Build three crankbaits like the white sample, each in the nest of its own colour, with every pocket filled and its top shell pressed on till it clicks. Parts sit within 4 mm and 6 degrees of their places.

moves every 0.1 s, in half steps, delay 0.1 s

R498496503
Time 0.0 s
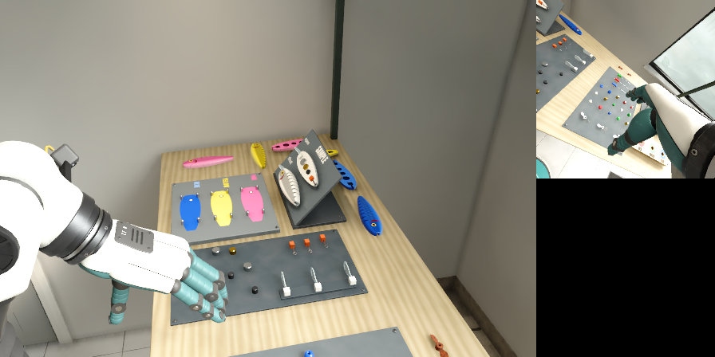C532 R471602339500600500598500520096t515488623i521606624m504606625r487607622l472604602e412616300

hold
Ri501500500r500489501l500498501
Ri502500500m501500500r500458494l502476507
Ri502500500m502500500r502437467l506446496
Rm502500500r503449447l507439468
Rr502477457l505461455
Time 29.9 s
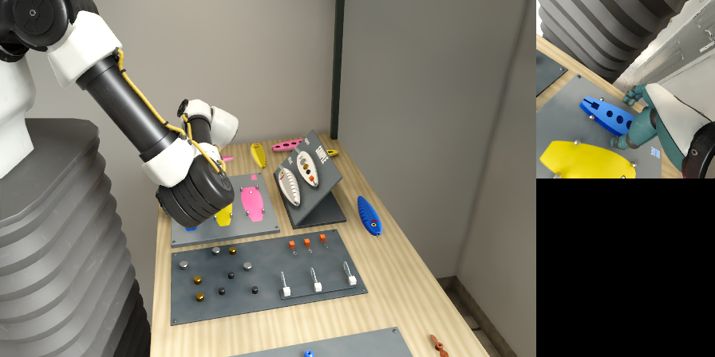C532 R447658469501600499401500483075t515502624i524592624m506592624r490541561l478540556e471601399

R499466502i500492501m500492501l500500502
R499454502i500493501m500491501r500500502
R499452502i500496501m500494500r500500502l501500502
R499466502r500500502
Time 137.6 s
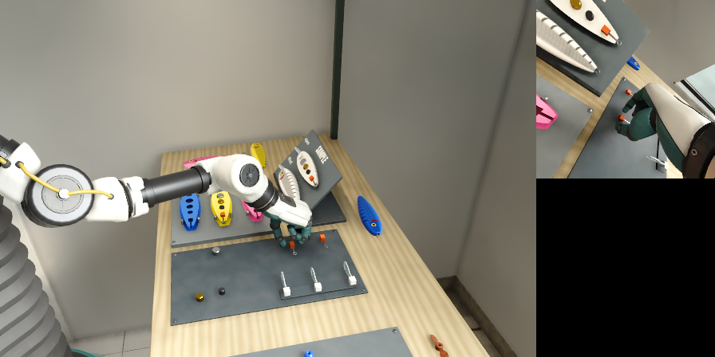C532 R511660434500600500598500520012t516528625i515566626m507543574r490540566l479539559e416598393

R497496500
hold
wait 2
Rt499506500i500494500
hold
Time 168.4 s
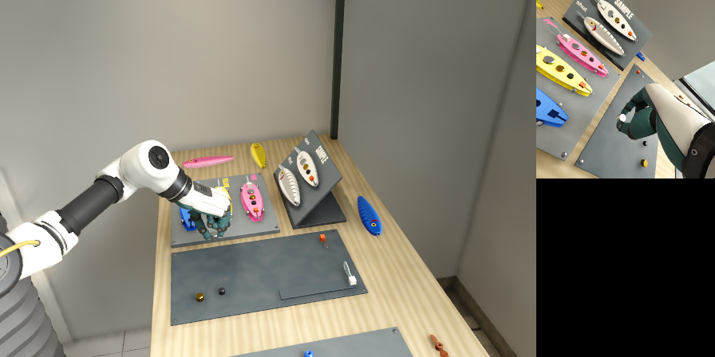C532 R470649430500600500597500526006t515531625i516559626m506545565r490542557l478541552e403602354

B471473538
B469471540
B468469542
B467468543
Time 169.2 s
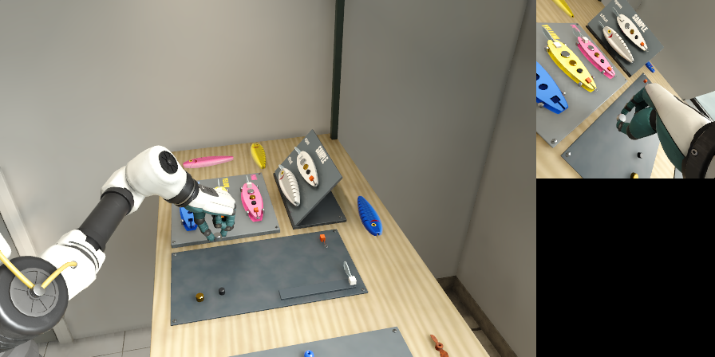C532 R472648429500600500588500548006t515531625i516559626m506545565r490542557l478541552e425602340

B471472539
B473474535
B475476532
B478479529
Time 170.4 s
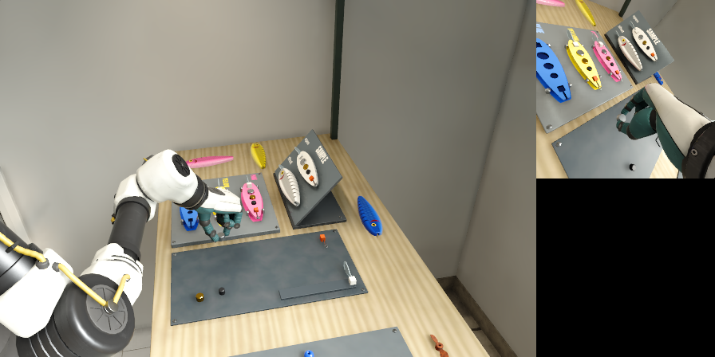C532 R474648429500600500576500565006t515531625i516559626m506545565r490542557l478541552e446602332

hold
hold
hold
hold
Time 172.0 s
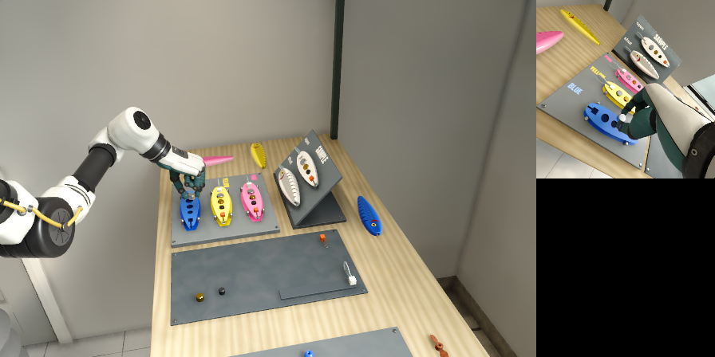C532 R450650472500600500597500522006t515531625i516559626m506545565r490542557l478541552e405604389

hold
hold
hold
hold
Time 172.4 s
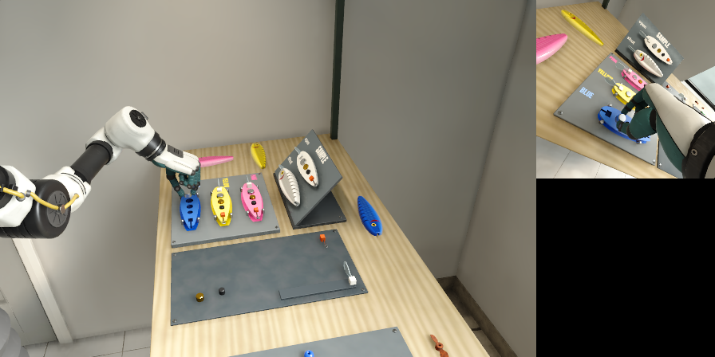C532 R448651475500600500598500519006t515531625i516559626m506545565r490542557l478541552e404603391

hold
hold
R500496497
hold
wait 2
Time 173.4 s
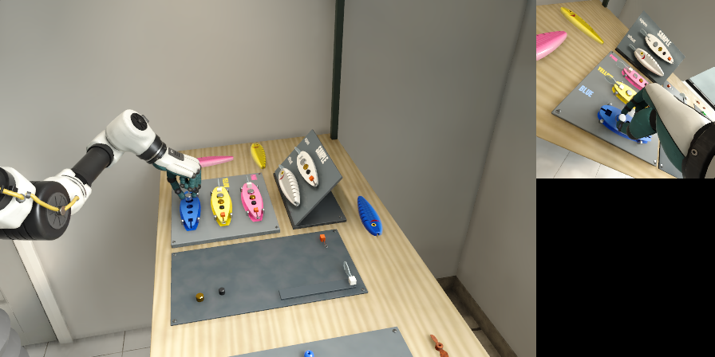C532 R448653474500600500598500520006t515531625i516559626m506545565r490542557l478541552e404603390

hold
hold
hold
Rt501504499i500496499
Rt500499500i500499500
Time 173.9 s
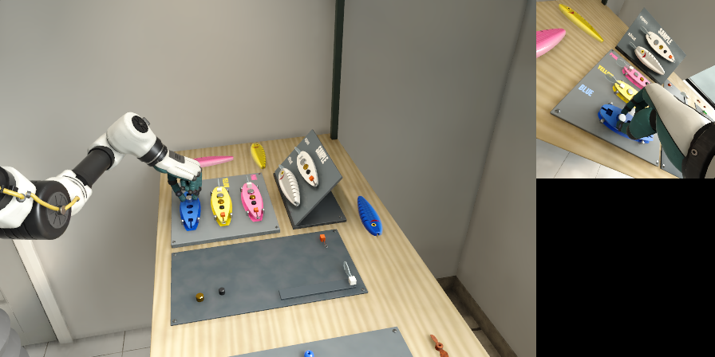C532 R449655474500600500598500519006t515531625i516559626m506545565r490542557l478541552e404603391

Rt500498500i500502500
Rt500496500i500504500
Rt500494500i499510500m500500502r500500502l500500502
Ri499510500m500498504
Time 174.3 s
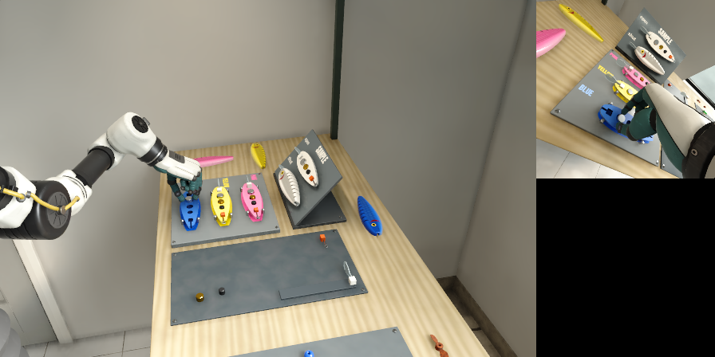C532 R449655474500600500598500519013t515527625i516563626m506545565r490542558l478541552e404603391

Rt500499500i499508499m500499503r500499506l500498505
Ri500502499m500498505r500499504l500499503
R498488499i500499500r499500504l500500503
R498474499i500498501m500499504r500500502l500500502
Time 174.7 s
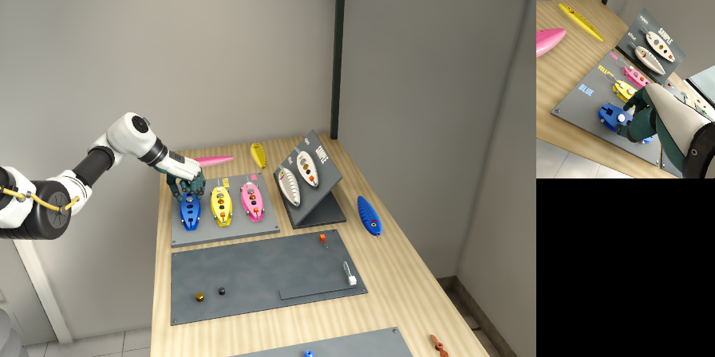C532 R449655474500600500598500519016t515525625i515570625m506543570r490541563l478540556e404603391

R500464484i500498500r500500502
R505468458m500501502r500500502
R511480429r500500502l501500501
R518490407m500501502r500499501
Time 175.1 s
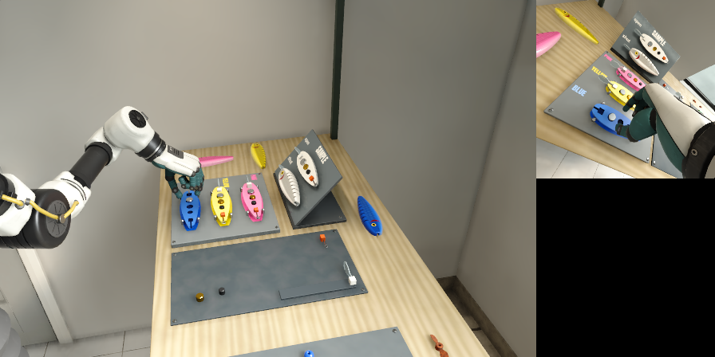C532 R449649469500600500598500519015t515526625i515568625m506543573r490541565l478539558e405605387

R521494394
R520496388
R519498390
R520498388l500499501
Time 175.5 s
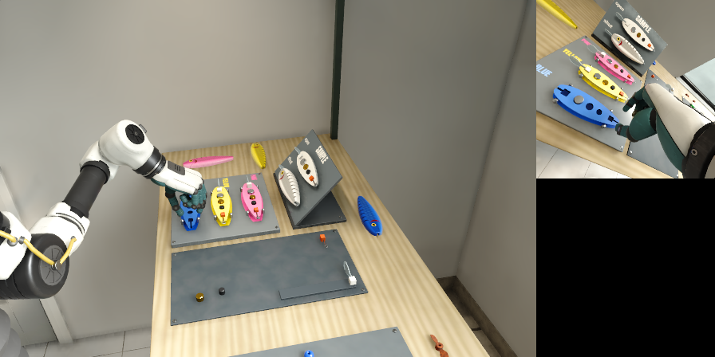C532 R454649448500600500598500519015t515526625i515568625m507543574r490540566l479540559e409613369

R520498391
R519498390
R519498390
R520498391
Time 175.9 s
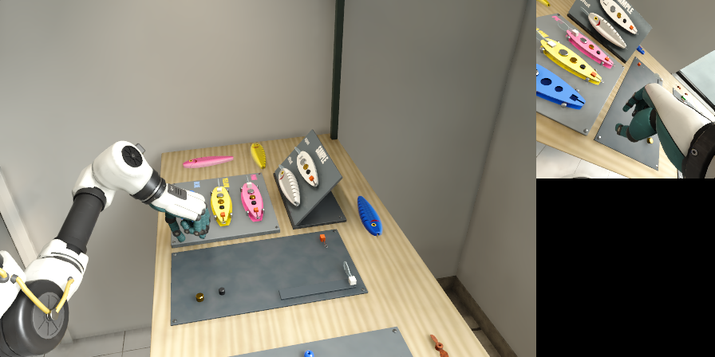C532 R459649424500600501598500519015t515526625i515568625m507543574r490540566l479539560e420614340

R522498389498502499500
R519498393
R518498404
R514498424
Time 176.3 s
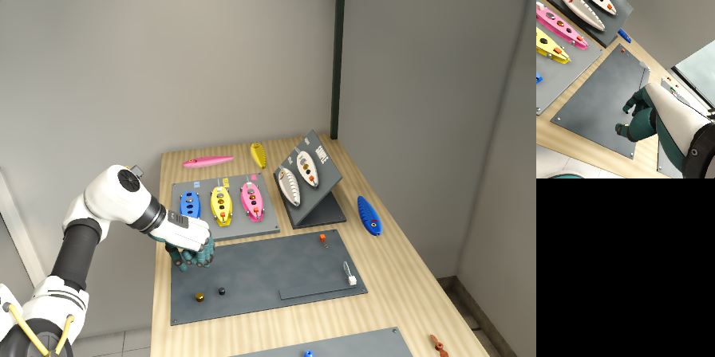C532 R464649402501600500598499518015t515526625i515568625m507543574r490540566l479539560e434604317

R509500451
R502500478
hold
hold
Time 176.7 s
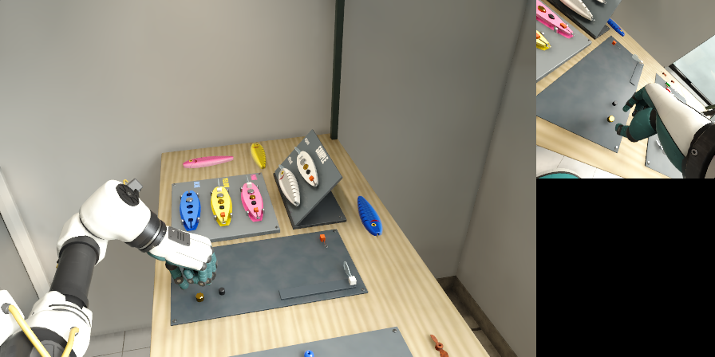C532 R465649396500600500598500518015t515526625i515568625m507543574r490540566l479539560e440598310

hold
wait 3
R498498503
hold
hold
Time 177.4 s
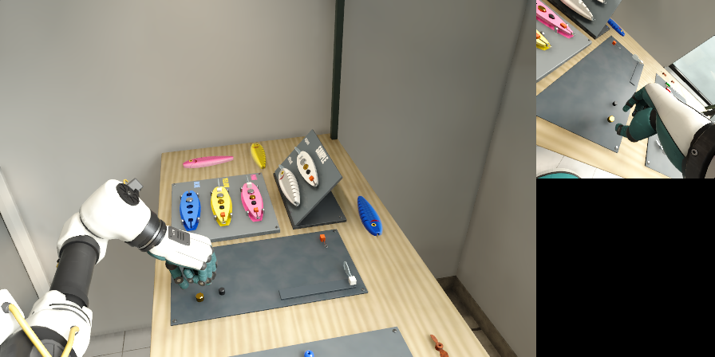C532 R465649396500600500598500518015t515526625i515568625m507543574r490540566l479539560e440598310

hold
R499516507
R498534512
R497540510
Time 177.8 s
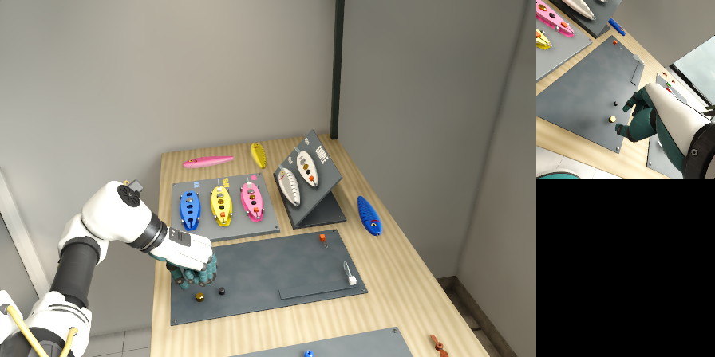C532 R465652396500600500598500518015t515526625i515568625m507543574r490540566l479539560e439599311

R497534508
R499526504500500500500
R499522502
R499512502
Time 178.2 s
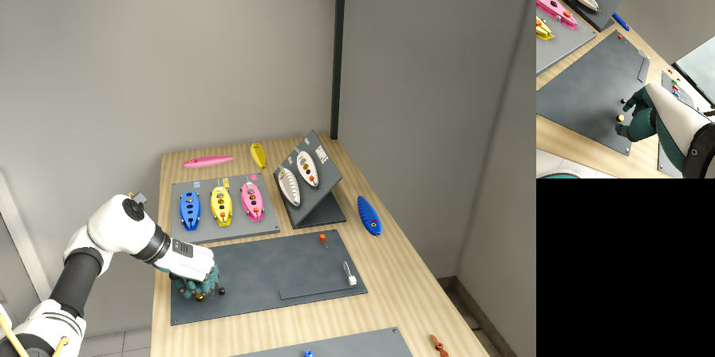C532 R465658398500600500598500518015t515526625i515568625m507543574r490540566l479539560e433603313

hold
hold
Rt500506499i500496500
hold
Ri500496500
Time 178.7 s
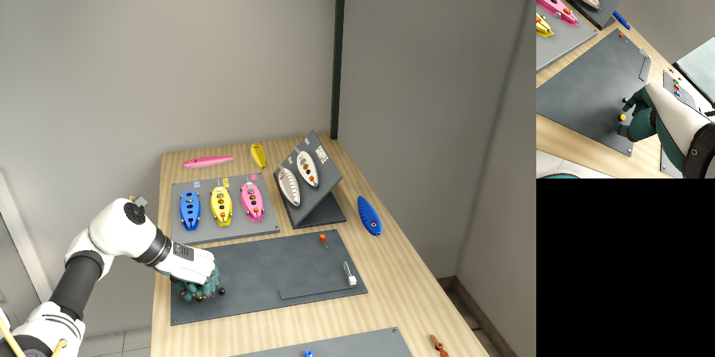C532 R465660397500600500598500518014t515527625i515568625m507543574r490540566l479539560e432604313

Rt500503500i500496500
Ri500496500
Rt499502500i500496500
Rt500503500i501496500
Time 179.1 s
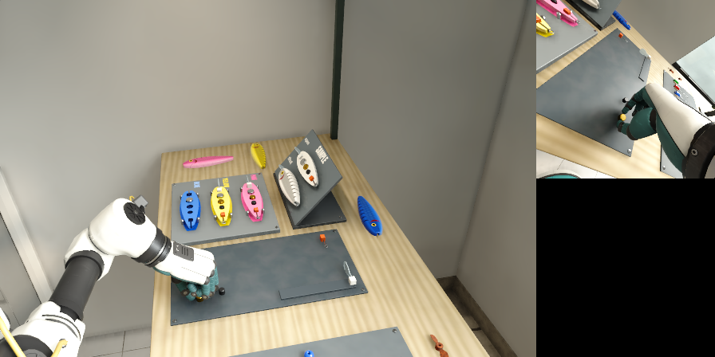C532 R465660397500600500598500518006t515532624i515563625m507543574r490540566l479539560e432604313

Rt500503500i501495500
Rt501500500i500499500
Rt500504498i500495498m500500498r500500499l500501499
R499496502t501506498i501494498m500500497r500500497l501500497
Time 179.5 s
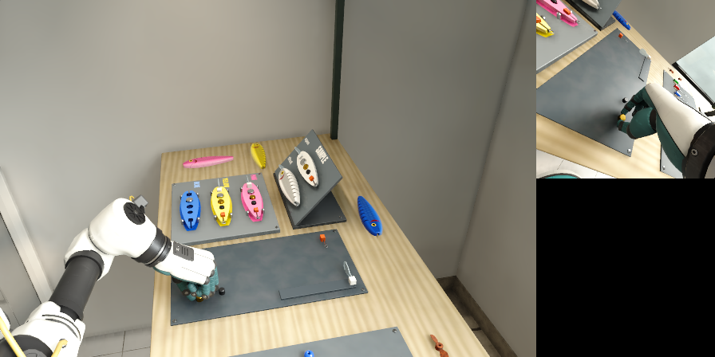C532 R465660397500600500598500518004t515533624i516560626m506543574r490540566l479539560e432604313

R499482502t500508498i501493498m500500497
R499466504m500500497r500500497l501500497
R495448519m500500497r500500497l501500497
R490442538m500500497r500500497
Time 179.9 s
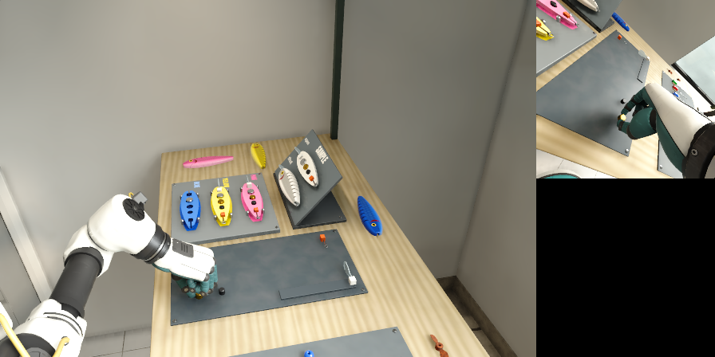C532 R465657398500600500598500518003t515534624i516559625m507544571r490540563l479539557e434603313

R483458573m500500497r500500497l500500498
R477482602
R472496621m500500497r500501498l500501499
R471496626
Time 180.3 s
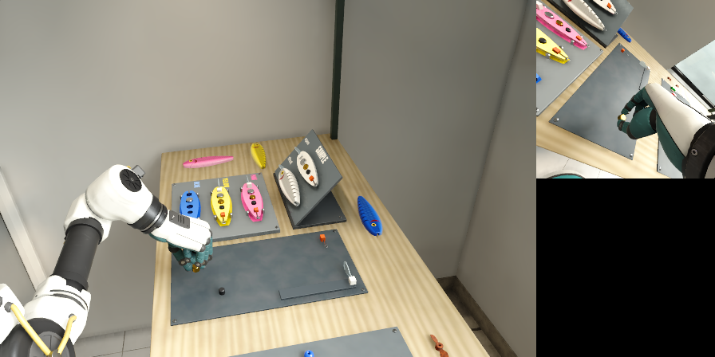C532 R463649410500600500598500518003t515534624i516559625m507544568r491540559l479539554e429609326

R471498623500498500500
R474498620m500501498r499501499l500501499
R474498620
R474496620
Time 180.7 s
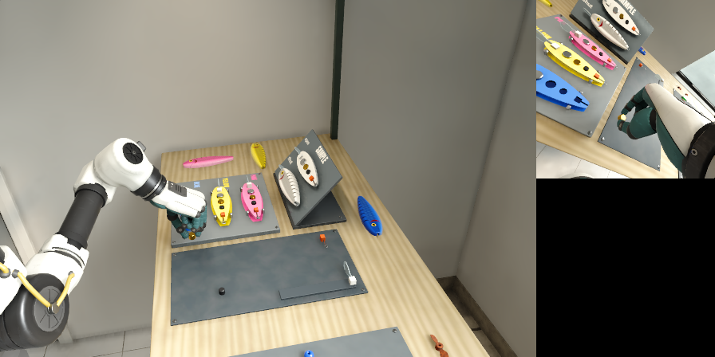C532 R456649437500600499598500519003t515534624i516559625m507545565r490541558l479540553e412615359

R474496620r500502499
R473498617
R477508597
R481514572
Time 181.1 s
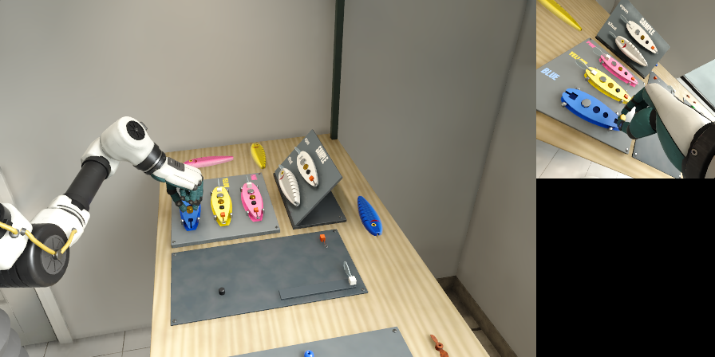C532 R451649461500600499598500519003t515534624i516559625m507545564r490543557l479541552e406608381

R488512537
hold
hold
hold
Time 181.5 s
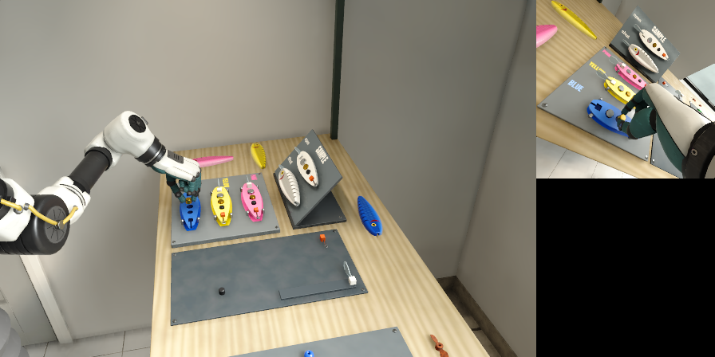C532 R449652468500600499598500519003t515534624i516559625m507545564r490543557l479541552e405606385

R498498499
hold
R500504500
R500510497
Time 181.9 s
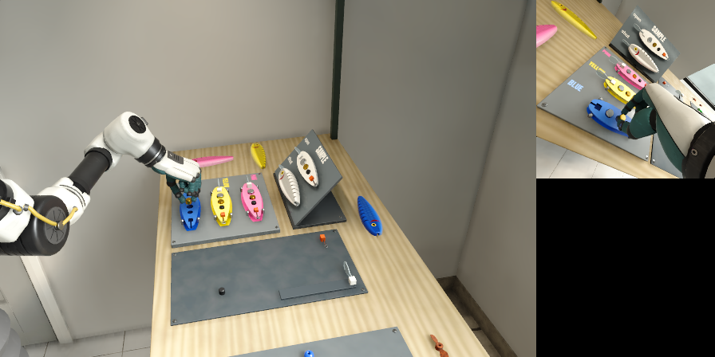C532 R449652468500600500598500519003t515534624i516559625m507545564r490543557l479541552e405606385

R501512496
R500510497
R498504499
hold
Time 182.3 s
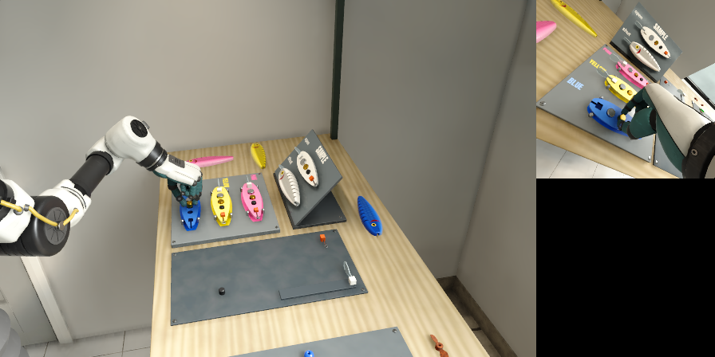C532 R450655468500600500598500519003t515534624i516559625m507545564r490543557l479541552e405606385

hold
R497496498
R497492498
hold
hold
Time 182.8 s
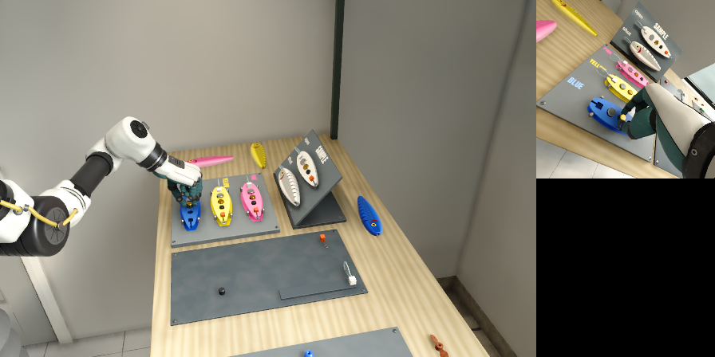C532 R450655468500600500598500519003t515534624i516559625m507545564r490543557l479541552e405606385

R498498499
R498500499
R498500499
hold
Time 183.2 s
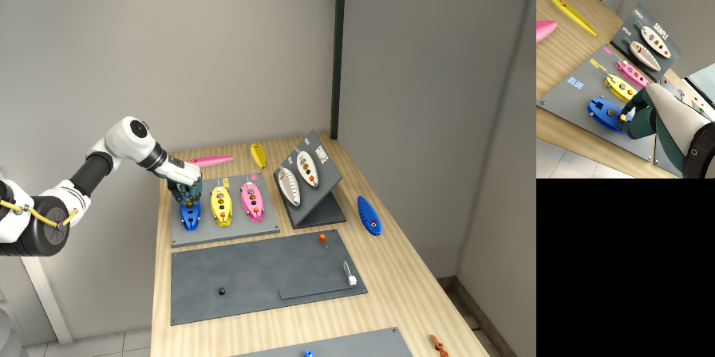C532 R450655468500600500598500519003t515534624i516559625m507545564r490543557l479541552e405606385

hold
hold
R500498497t502506498
R498498496
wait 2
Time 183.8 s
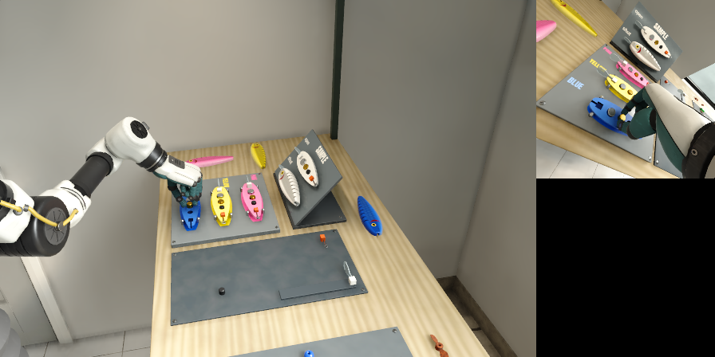C532 R450655468500600500598500519003t516534624i516559625m507545564r490543557l479541552e405606385

hold
hold
Rt500503499i501497499
Rt499500500i500499500
Rt500498500i500502500
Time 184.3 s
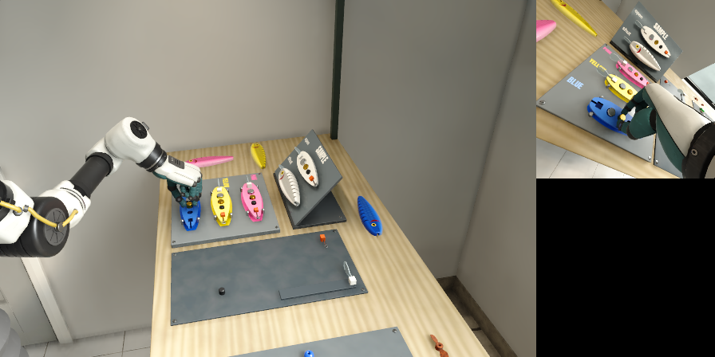C532 R450655468500600500598500519004t516533624i516559625m507545564r490543557l479541552e405607384

Rt500496500i499505500
Rt500496500i499505500
Ri499505500
hold
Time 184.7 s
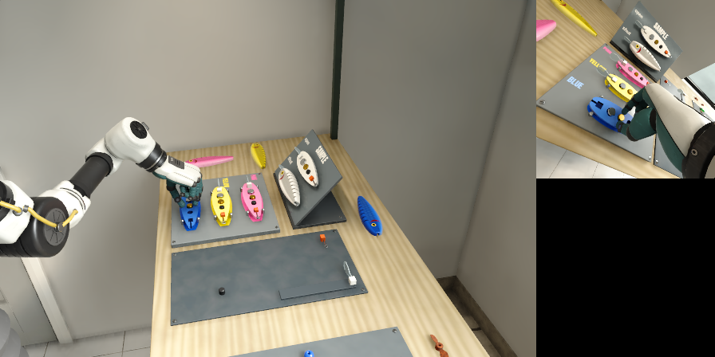C532 R449655468500600500598500519010t516529624i515562625m507545564r490543557l479541552e405607384

Rt501500500i500503500
R500488497i500503501
R500472497
R504464485m500500502r500499502l500500501
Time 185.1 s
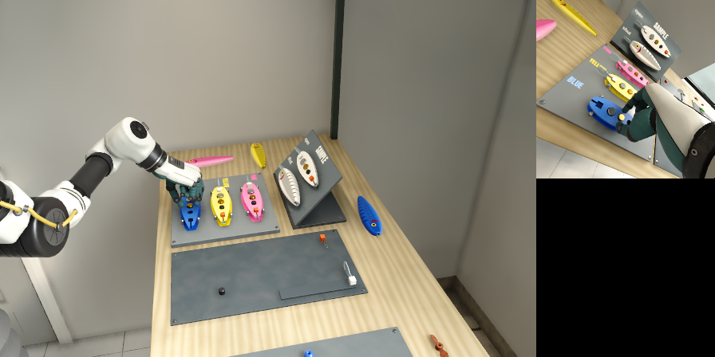C532 R450655467500600500598500519012t516528624i515565625m507545564r490543557l479541552e405607384

R512468459t499499500m500501504l500500503
R525480428m500499506r500497504l500499503
R532488405m499500504r500497504
R538494392r500498504l500500502
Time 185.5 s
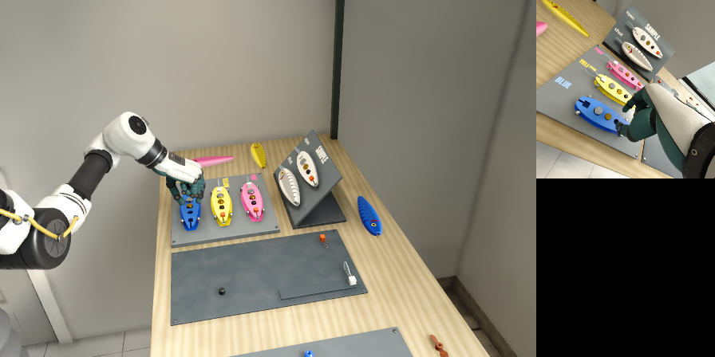C532 R453649458500600500598500519013t516528624i515567626m507544569r490540560l478540555e409611373

R539498388m500499504l500500502
R539498388r500500502
R537498389m500499504l500500502
R539498388r500501502
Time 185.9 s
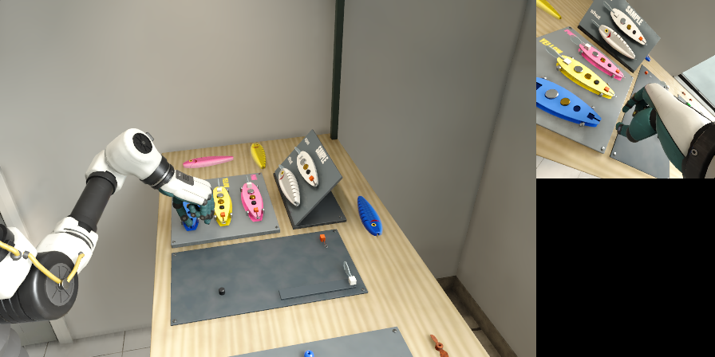C532 R461649439500600500598500519012t515528624i515567626m507543572r490539564l478540557e417614357

R540498389l501499502
R539498390
R539498390500502500500
R533498404
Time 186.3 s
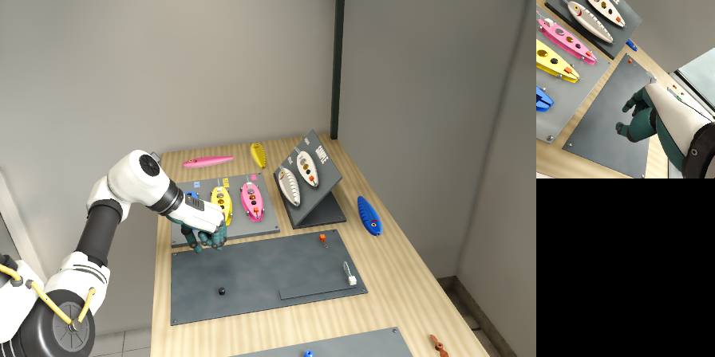C532 R469649417500600500598500519012t515528624i515567626m506543574r490540566l479539559e434609332

R527498424
R516498451
R506498479
hold
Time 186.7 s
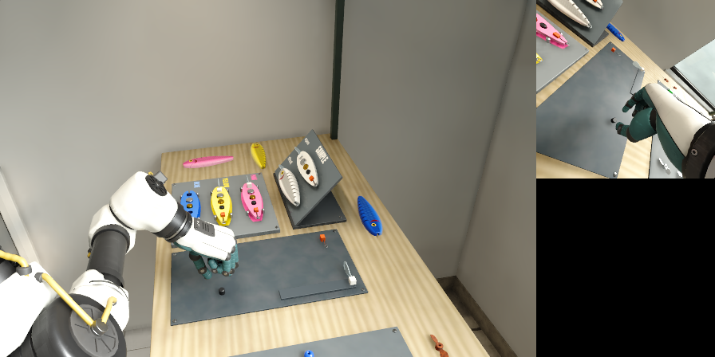C532 R475649400500600501598500518012t515528624i515567626m506543574r490540566l479539559e451592315

hold
hold
hold
hold
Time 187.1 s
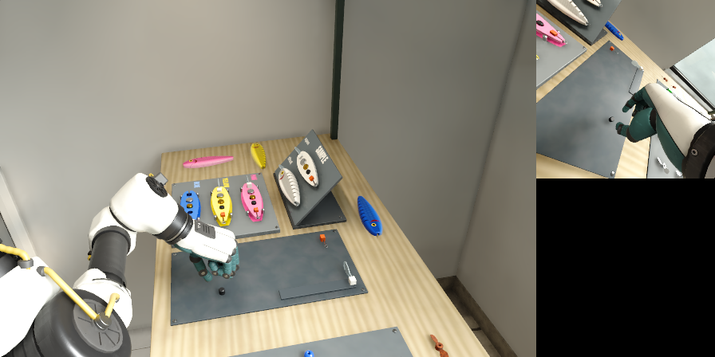C532 R475649400500600500598500518012t515528624i515567626m506543574r490540566l479539559e452591315

hold
R498498503
hold
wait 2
R501516506
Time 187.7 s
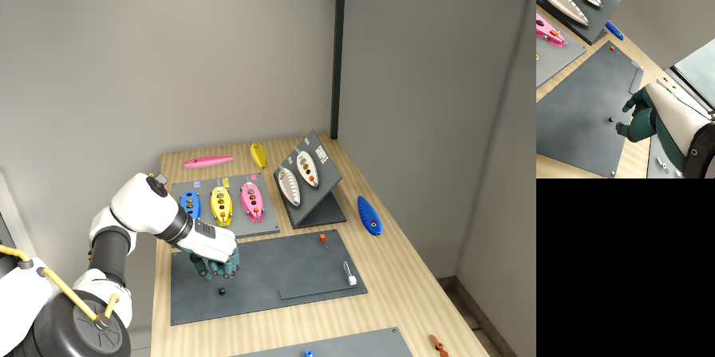C532 R475649400500600500598500518012t515528624i515567626m506543574r490540566l479539559e452591315

R501534508
R499540507
R499534504
R499526502
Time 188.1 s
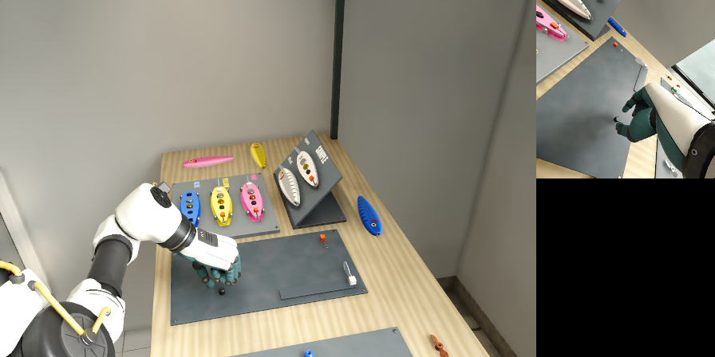C532 R476656401500600500598500518012t515528624i515567626m506543574r490540566l479539559e446596316

R499520502
R497512500
hold
hold
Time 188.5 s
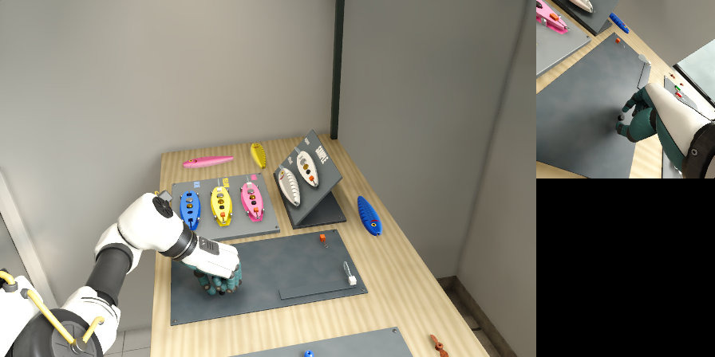C532 R476660401500600500598500518012t515528624i515567626m506543574r490540566l479539559e442599316

hold
R499496502t499504500i500493499
hold
hold
Rt500503500i500496500
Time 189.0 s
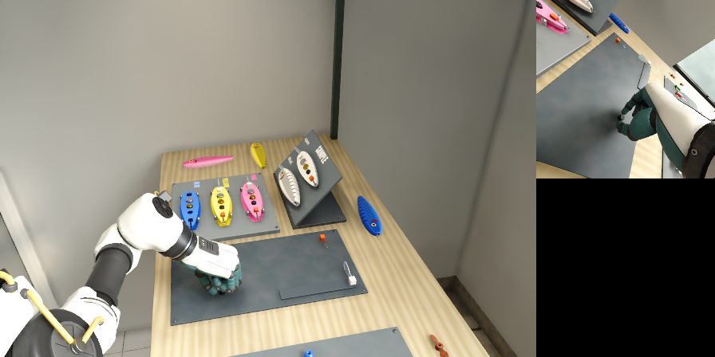C532 R476660401500600500598500518006t515531624i515561625m506543574r490540566l479539559e443599316

Rt500503500i500497500
Rt500503500i500496500
Rt500504500i500496500
Rt500501500i500498500
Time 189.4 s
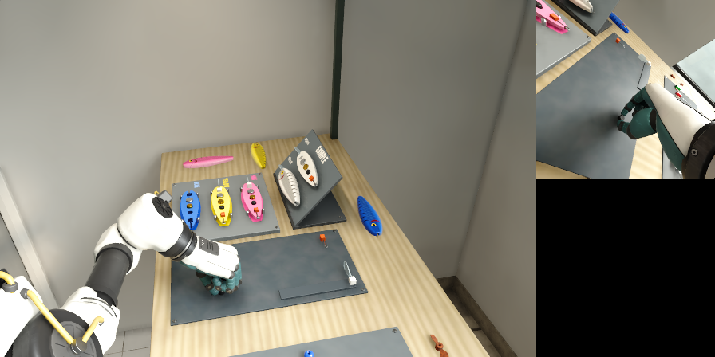C532 R476660401500600500598500518002t515533624i516558626m506543574r490540566l479539559e443599316

Rt501505498i501494498m500500498r500501498l500500498
Rt501506498i501494497m500500497r500500497
Rt501509498i501492498m500500497l501500497
Ri501493498m500500497r500500497
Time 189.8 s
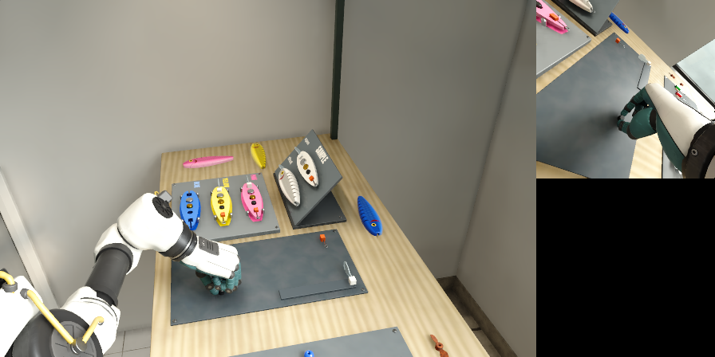C532 R476660401500600500598500518001t515534624i516557625m506543572r490540563l479539557e443599316

R498488503t501508498m500500497r500500497l501501498
R499474502m500500497r500500497l500500498
R495458509m500500497r500500497l500500498
R488446524
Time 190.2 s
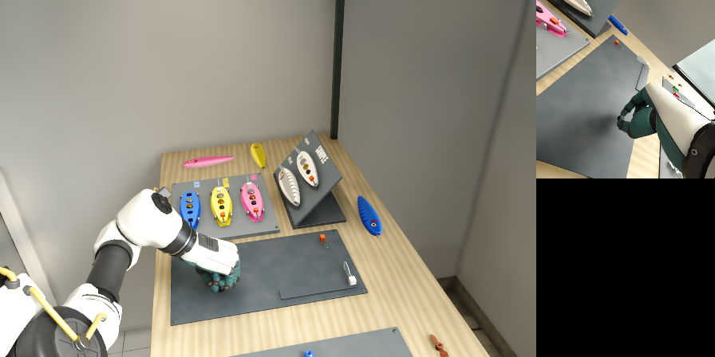C532 R476656401500600500598500518001t515534624i516557626m506544568r491540560l479539555e446597316

R479450552m500500497r500501498l500501498
R468472579
R459490600
R455498607m500501499r499501499l500501499
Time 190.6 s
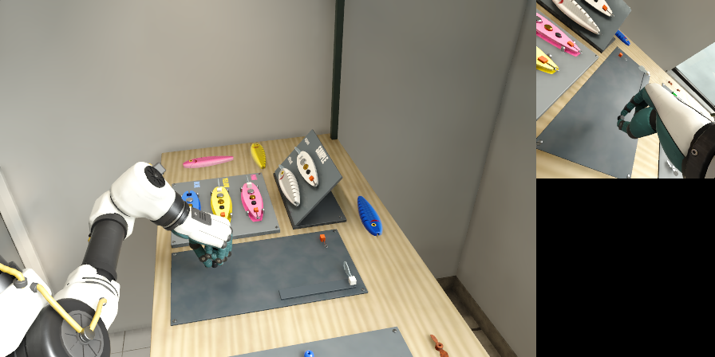C532 R471650412500600500598500518001t515534624i516557626m506544566r491541558l479540553e441603324

R455498607498498499500
R456498606
R456498606
R458498604
